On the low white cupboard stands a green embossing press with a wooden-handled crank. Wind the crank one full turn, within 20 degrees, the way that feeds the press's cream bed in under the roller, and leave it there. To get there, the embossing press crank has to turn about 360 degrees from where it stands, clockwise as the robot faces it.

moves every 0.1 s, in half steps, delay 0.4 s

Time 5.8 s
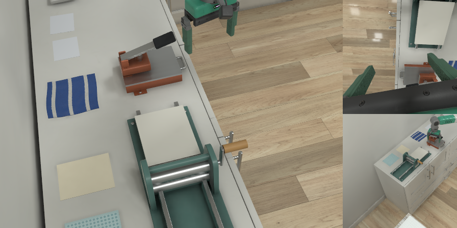C550 R514667446500600498414498449110e548621526

hold
R500500498498492502500
R503502496493478503500
R507506493489458506500
R510508488486438510500
R515510484483424515500e505530529
R518514479480414521500e508534536
R520516477481412527500e510538536
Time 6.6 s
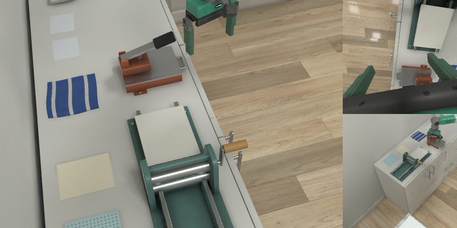C550 R514667445498600494420495440110e548622527

R525518474480412531500e510544534
R527520472483416538500
R527522472484418544500
R530524471487420549500e515540529
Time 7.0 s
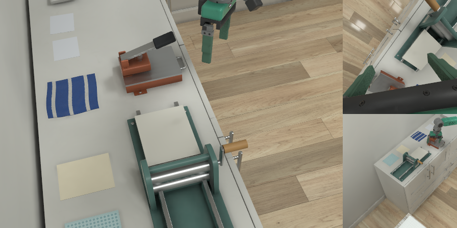C550 R517670442493598479468478408110e549628533

R532524467491422553500e515532529
R534524467496428558500e514524527
R534526465497432564500e513524520
R534528465500434569500
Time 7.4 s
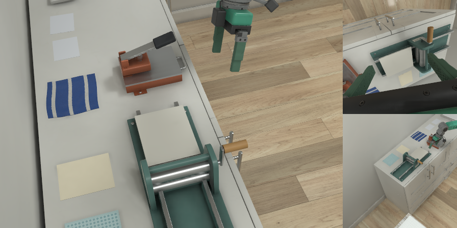C550 R524675435482589458544469416110e553640542

R535528463506440572500
R535528463510448573500
R535528463513452575495
R533528465517458576500
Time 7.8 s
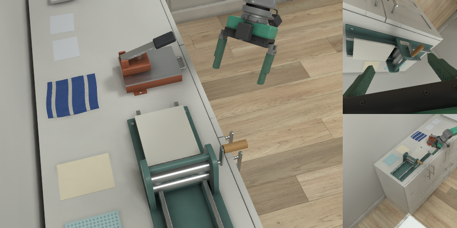C550 R530680428470578445585495447110e555644545

R531528465521466577491e480504454
R527528462527472578500e473504434
R527528464533478581490e469502411
R525528464538484582500
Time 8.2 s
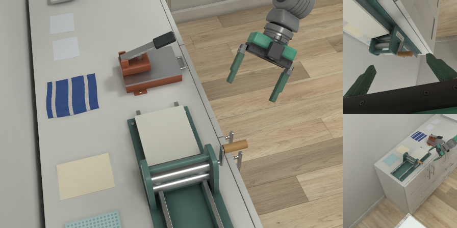C550 R538686420454562436587548485105e555648544

R521528463544490583489
R516526464551496580500
R514524468556504577489
R508524469560512574500e511498335
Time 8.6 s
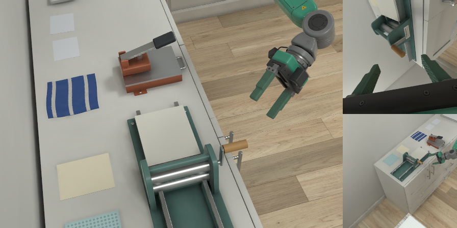C550 R544693413436544437545588515086e550649531

R503522470565518568490e526500340
R501516474563522558500e534506366
R497512481553522544494e535518403
R496512487541518532500e523582486
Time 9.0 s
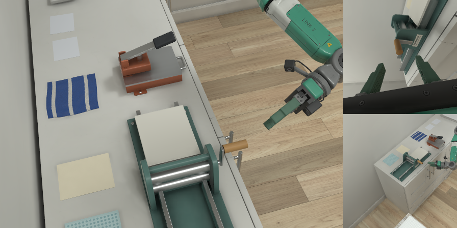C550 R548698405418523448492586551064e546647501

R493508493531516522500e518620538
R494506501524514516497e521608540
R494502497516510513500e521570522
R494502497513508508500e516544513
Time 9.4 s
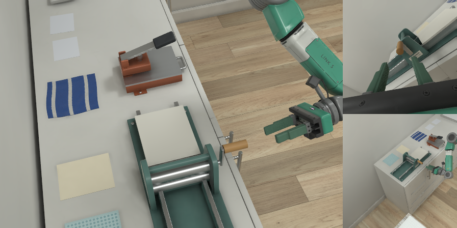C550 R548702400406506465472549583048e552649473

hold
hold
hold
R485500495e502512513
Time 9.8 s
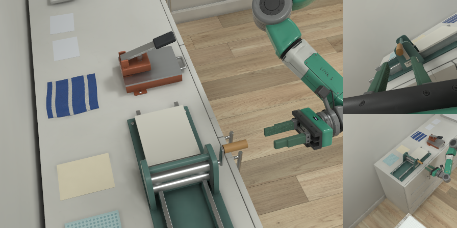C550 R547703399403501474476532592045e556669479

R467498492e504522525
R447498489e504526533
R436498485500498502500e501516529
R434500482
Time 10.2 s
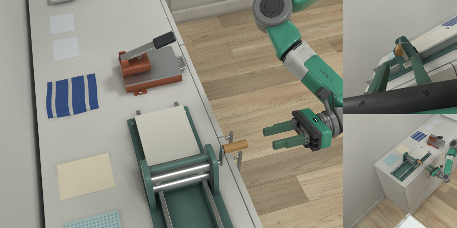C550 R546703399403500475477530592045e557673481

R440500485
R455500488
R471500493500500498492
R487500496
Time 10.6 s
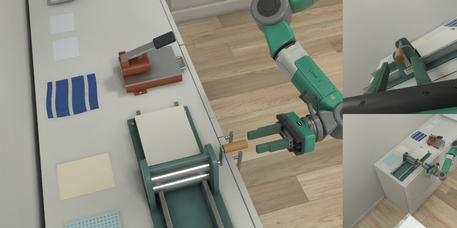C550 R535703396403500475476530592045e558676485

R494500499500498500492
R500500502500498500492
R500500502500500500492
R500500500500500500492
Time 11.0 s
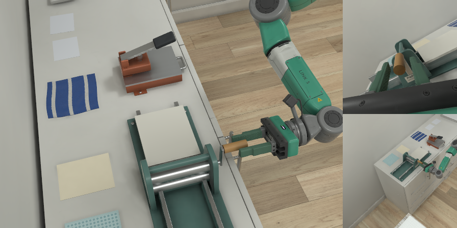C550 R526703394403500475476530592037e557675486

R500500498500500500492
R500500500500500500492
hold
hold
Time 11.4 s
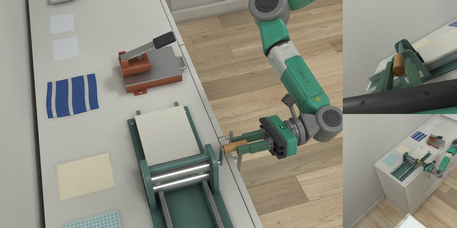C550 R526703394403500475476530592021e557675486

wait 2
R499502506487500496500
R498502514469500492500
R494506523448500487500
R492510531430500482500
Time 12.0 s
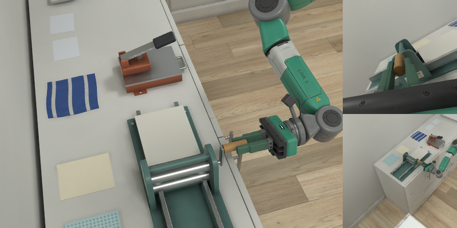C550 R526703394403500475476530592021e557675486

R492518535417500477500e526552551
R492526535411500476500e532554550
R492532531409500476500e539558545
R493536527409502476500e546560539
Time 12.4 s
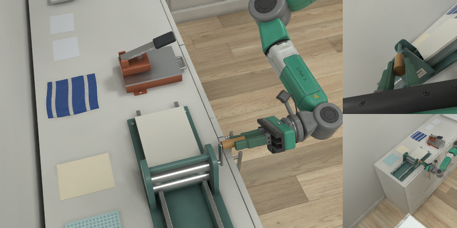C550 R525703397403500474479557579021e558679491

R495540519409502476500e550558529
R498542512409500476500e553554520
R499542504409500476500e553548509
R503542496409500476500e553544499
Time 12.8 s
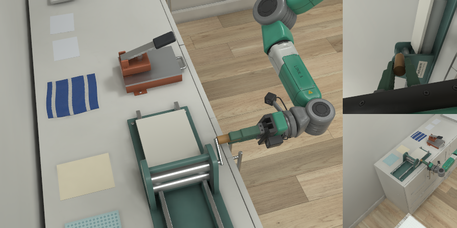C550 R523708404403500475493596526021e564690502

R504542490411500476500e550542491
R505540483410500478500e548536482
R506536477410500478500e545530473
R509530471413500477500e540524466
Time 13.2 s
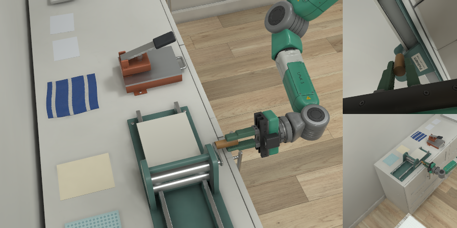C550 R523717406403500475511591460021e575702506

R510524465421502478500e531518461
R511518461428502479500e524510457
R511510459438500483500e515504458
R512502457446500484500e510498457
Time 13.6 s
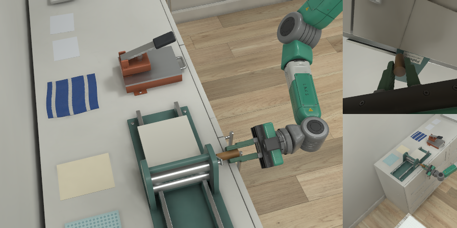C550 R524726401403499474524536410021e587710501

R512492457449500487500e505496458
R512484455449500487500e501494460
R512476457449500487500
R511470463449500487500
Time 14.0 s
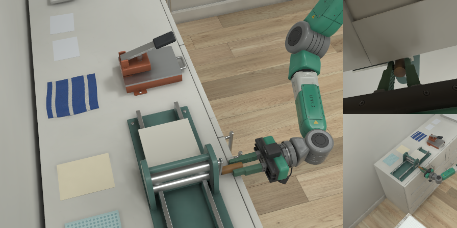C550 R526728394403500475525492404021e590712494

R509466469451500487500
R506462475451500487500
R505458483453500488500
R504456490455500488500
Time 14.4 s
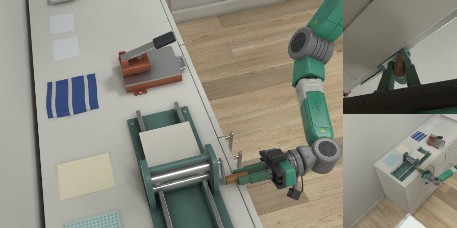C550 R528724385403500475522450416021e591710485

R500456500457500488500e499500504
R499454508457500488500e500502512
R495456519459500489500e505508519
R493460527459500489500
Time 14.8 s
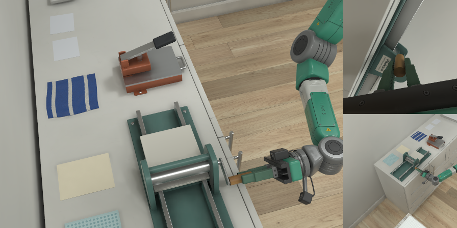C550 R529717381403500475517425436021e592710482

R492466535463500489500
R489474541465500492500
R489482541467502492500
R489490541473502493500
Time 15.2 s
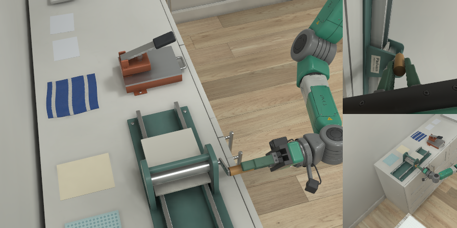C550 R529708384403500475510407463021e593711484

R492496533481502495500
R494500523489502496500
hold
hold
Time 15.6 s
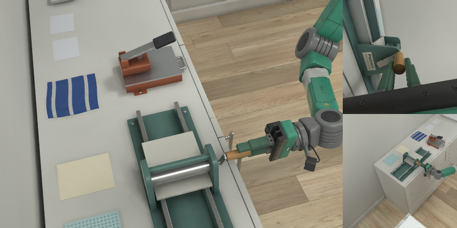C550 R527703391403500474503401489021e597715490

hold
R499502504502500500519
hold
R500502502
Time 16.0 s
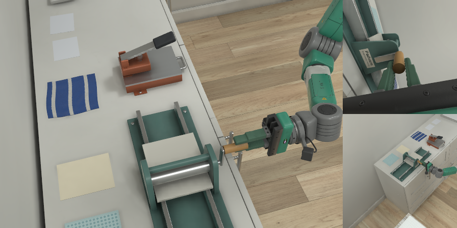C550 R526702395403500475501400497021e601717493

hold
R508502499502500500506
R523502506506500501500e511506506
R549502513512500502515e530514511
R572500519519500505500
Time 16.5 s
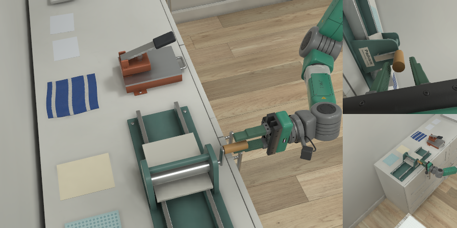C550 R526702396403500475501400497040e601717494

R582502520521500506514
R578502520519502505500
R568500518517502505505
R552498513513500504500
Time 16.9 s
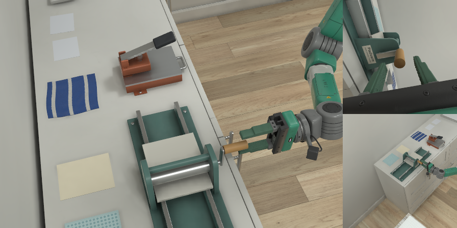C550 R531702397403500474502400492061e605718495

R539498509510500504500
R522500504
R504500503
hold
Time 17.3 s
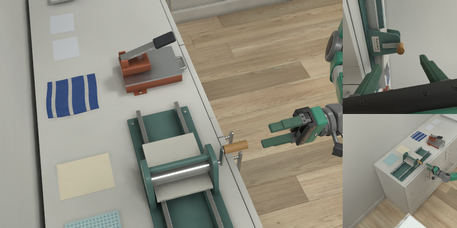C550 R547703401403501475505403477080e626723497

hold
hold
hold
hold
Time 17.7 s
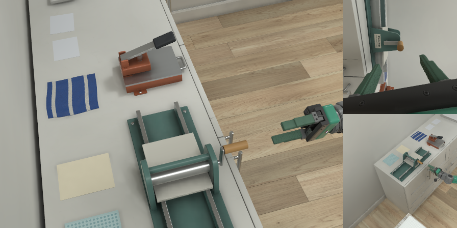C550 R552702402403500475507404473080e643723494

hold
hold
hold
hold
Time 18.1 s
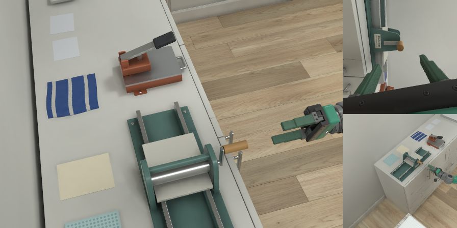C550 R552702402403500475507404473080e643723494

hold
hold
hold
hold
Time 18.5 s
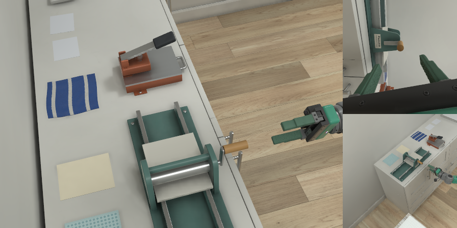C550 R552702402403500475507404473080e643723494

done
